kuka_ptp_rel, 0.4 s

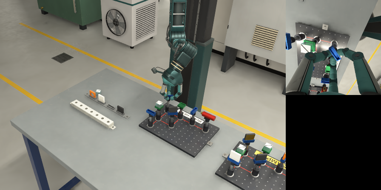R joints -45 3 108 -36 -91 -128, 366 189 960, -1 -5 -100, -96 27 0, 14, tips 0 -13 152, 17 10 153, -10 6 152. Torso joints 832. Base. Camera 1305 788 1768, -63 -51 -59, -64 77 2

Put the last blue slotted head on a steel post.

PTP_REL {A1 -0.03, A2 -0.23, A3 -2.10, A4 -0.03, A5 1.86, A6 1.36}
GRIP(0.0)
